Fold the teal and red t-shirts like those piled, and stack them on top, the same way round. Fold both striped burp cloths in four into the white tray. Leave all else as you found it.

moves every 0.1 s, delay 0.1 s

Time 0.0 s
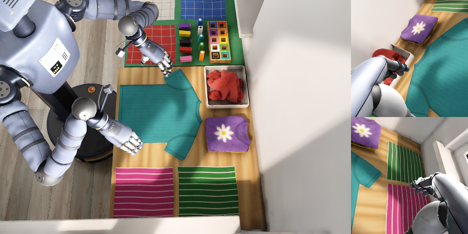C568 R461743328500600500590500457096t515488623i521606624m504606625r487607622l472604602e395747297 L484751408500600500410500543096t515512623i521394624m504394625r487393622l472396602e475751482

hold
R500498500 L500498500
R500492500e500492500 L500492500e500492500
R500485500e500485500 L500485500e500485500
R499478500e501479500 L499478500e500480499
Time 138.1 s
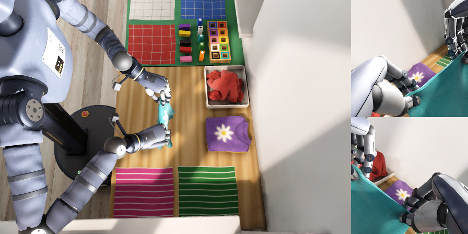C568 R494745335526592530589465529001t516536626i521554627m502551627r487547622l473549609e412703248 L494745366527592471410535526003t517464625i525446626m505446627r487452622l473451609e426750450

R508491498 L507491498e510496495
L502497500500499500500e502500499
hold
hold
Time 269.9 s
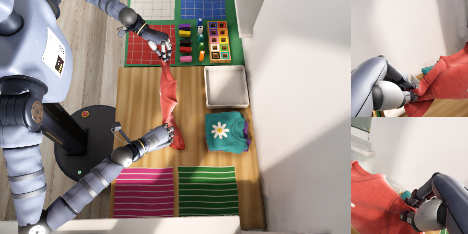C568 R496749340528580553585453526000t516539625i522553626m504551625r488547622l472548610e405714252 L493749417532580449414547520000t514457625i523448626m503449627r487453622l472451609e397730499

R477520499 L476521500
R477521500 L477521500
R477523500 L477523500
R478522499 L478522500
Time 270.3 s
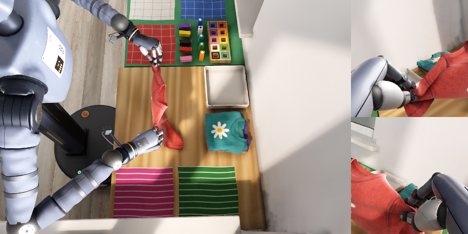C568 R486758340528580553585453526000t516539625i522553626m504551625r488547622l472548610e395718254 L483758417532580449414547520000t514457625i523448626m503449627r487453622l472451609e385731497

R486514499 L486514500
R495505499
hold
hold
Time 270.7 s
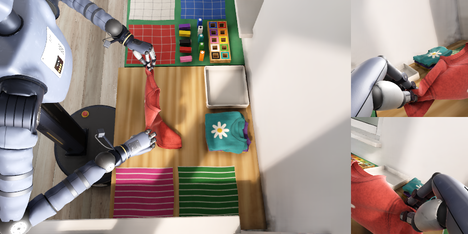C568 R479764340529580553585453526000t516539625i522553626m504551625r488547622l472548610e388720256 L477764416532580449414547520000t514457625i523448626m503449627r487453622l472451609e378731496

hold
hold
hold
hold
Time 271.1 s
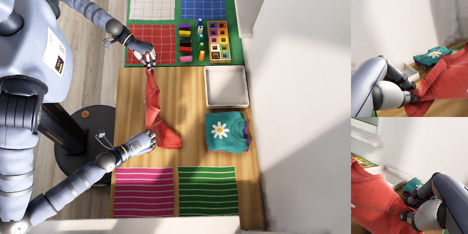C568 R480764340528580553585453526000t516539625i522553626m504551625r488547622l472548610e388720256 L477764416532580449414547520000t514457625i523448626m503449627r487453622l472451609e379731496

hold
hold
hold
hold
hold
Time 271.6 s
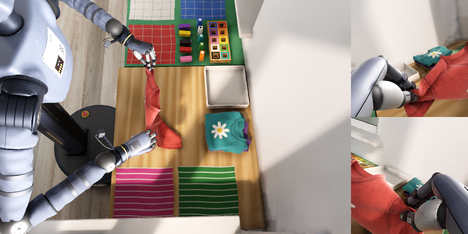C568 R480764340528580553585453526000t516539625i522553626m504551625r488547622l472548610e388720256 L477764416532580449414547520000t514457625i523448626m503449627r487453622l472451609e379731496

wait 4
R509484500 L509484501
R517469500 L517469501
R521463501 L521464500
R522464501e529482488 L522465500
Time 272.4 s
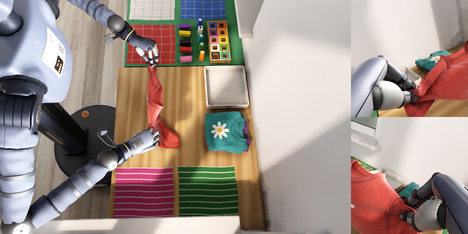C568 R484756340528580553585453526000t516539625i522553626m504551625r488547622l472548610e392717254 L481756416532580449414547520000t514457625i523448626m503449627r487453622l472451609e383730497

R522465500 L522464501e532492510
R521465500 L521465501500500501500
R521466500500500501500 L521466501
R522467500 L522467501
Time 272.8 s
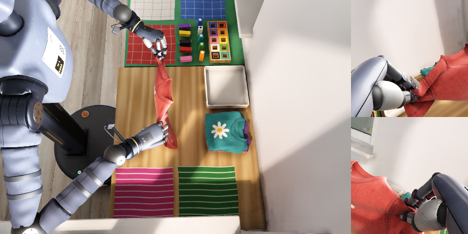C568 R493741341528580553585453526000t516539625i522553626m504551625r488547622l472548610e403710250 L490741417531580449414546520000t514457625i523448626m503449627r487453622l472451609e395728501

R523467500 L522468501
R522468500 L522468501501500501500
R522469499500500501500 L522469501
R523470499 L523470501500500501500
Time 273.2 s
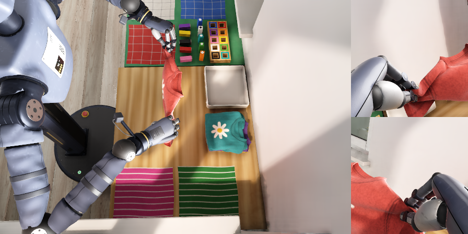C568 R502728341527581553585454526000t516539625i522553626m504551625r488547622l472548610e414705249 L500728417530581450413545520000t514457625i523448626m503449627r487453622l472451609e408725502

R523471500499500501500 L523471501
R523472500499500501500 L524471501500500501500
R524472500 L524472501
R524472500500500501500 L524472501501500501500
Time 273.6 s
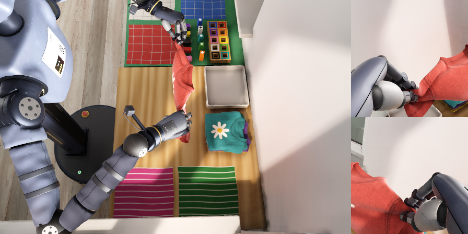C568 R512716341526581552586456526000t516539625i522553626m504551625r488547622l472548610e423704252 L510716417529581449413544520000t514457625i523448626m503449627r487453622l472451609e421721500

R524473500500500502500 L524473501501499502500
R522476500 L522476501
R514484500 L514485501
R505493499499500500500
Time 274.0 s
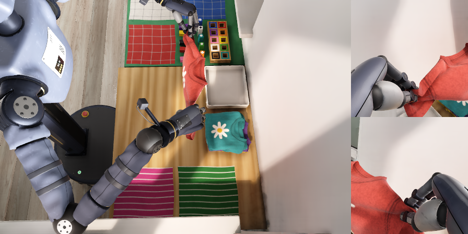C568 R522707342524582552587458526000t516539625i522553626m504551625r488547622l472548610e434704256 L519706418528582450412542520000t514457625i523448626m503449627r487453622l472451609e433717497

hold
hold
hold
hold
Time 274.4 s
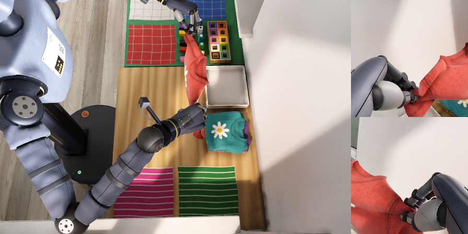C568 R522706342524582552587458527000t516539625i522553626m504551625r488547622l472548610e435703257 L519706418528582450412543520000t514457625i523448626m503449627r487453622l472451609e435717496

R500500500
L500499500
hold
hold
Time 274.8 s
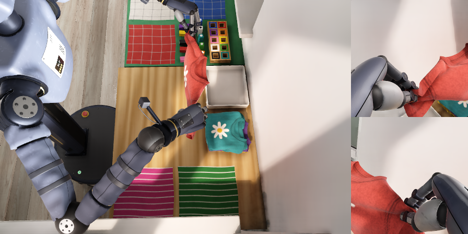C568 R522706342524582551587458526000t516539625i522553626m504551625r488547622l472548610e435703257 L520706417528582450412543520000t514457625i523448626m503449627r487453622l472451609e435717496

hold
hold
hold
hold
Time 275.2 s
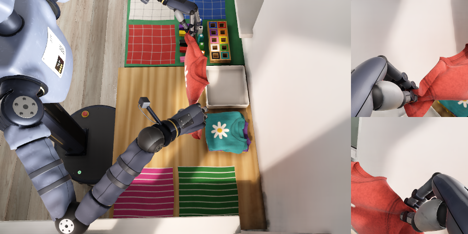C568 R522706342524582551587458526000t516539625i522553626m504551625r488547622l472548610e435703257 L520706417528582450412542520000t514457625i523448626m503449627r487453622l472451609e435717496

hold
Rr501506500l499505500
hold
Rr501507500l496511503
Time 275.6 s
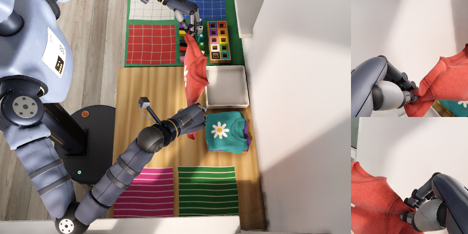C568 R522706342524582551587458526000t516539625i522553626m504551625r488550622l472551609e435703257 L520706417528582450412543520000t514457625i523448626m503449627r487453622l472451609e435717496

Rr501513504l497512502
Rr500513504l497512502
Rr500514503l498512501
Rr500514502l499513500
